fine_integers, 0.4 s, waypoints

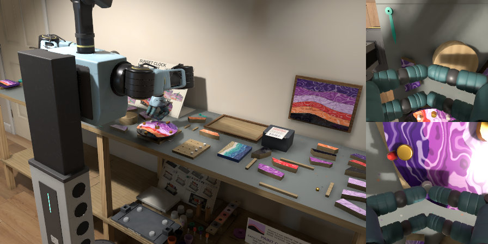R 493 31 43, -3 -1 -100, -97 24 3, 2, tips 19 -8 109, 19 10 109, -19 6 108, -19 -6 108. L 395 236 127, 0 0 -100, 100 0 0, 0, tips 19 7 108, 19 -6 108, -19 -6 108, -19 7 108. Base. Camera -676 -919 649, 77 52 -38, 57 -82 4
49342,3140,4268,19109,-24533,-153,154,1857,-823,10893,1857,951,10930,-1857,554,10772,-1857,-610,10787,39474,23565,12685,-22192,-22221,3,0,1855,722,10813,1857,-592,10814,-1857,-640,10812,-1857,673,10816,0,0,0

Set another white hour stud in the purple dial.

49349,3058,4075,19119,-24531,-151,0,1857,-448,10653,1857,249,10415,-1857,91,10470,-1857,-276,10536,39492,23548,12682,-22190,-22218,-10,0,1855,667,10760,1857,-458,10675,-1857,-469,10776,-1857,510,10705,2,-7,0
